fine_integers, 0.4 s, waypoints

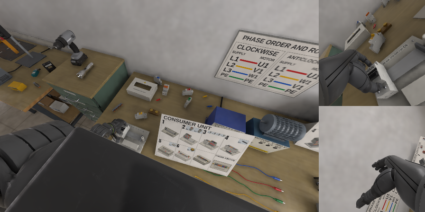R 448 -382 1521, 85 52 8, 53 -84 -15, 81, tips 13 -10 103, 18 89 104, 3 89 105, -11 90 102, -24 88 86. L 278 339 849, 1 2 -100, -100 -2 -1, 27, tips 12 -10 104, 14 -62 105, 5 -38 53, -8 -36 47, -18 -35 43. Base. Head 22 58. Camera 115 25 1546, 49 20 -85, 38 -93 0
44839,-38151,152121,-18121,-3703,-18744,8060,1254,-1030,10331,1775,8899,10427,331,8948,10526,-1055,8990,10218,-2363,8785,8575,27811,33903,84897,-22270,21846,179,2698,1180,-1044,10437,1391,-6212,10549,506,-3791,5294,-815,-3622,4713,-1848,-3543,4292,0,0,0,3855,10107

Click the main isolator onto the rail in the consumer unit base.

44797,-38193,152122,-18113,-3705,-18752,8060,1253,-1026,10332,1776,8898,10428,330,8947,10526,-1056,8989,10218,-2364,8785,8576,27704,33892,84603,-22265,21851,185,1214,1381,-3248,10032,1492,-4117,9912,506,-3794,5287,-826,-3550,4681,-1826,-3547,4296,-19,-2,-1,3831,10112
